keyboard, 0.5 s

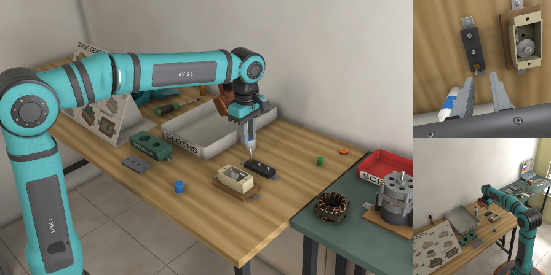R 62 650 1051, 0 100 0, -71 0 -70, 24. Camera 762, -5 52 85, 100 9 0

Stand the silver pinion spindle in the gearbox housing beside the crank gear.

> d1 f6 w3
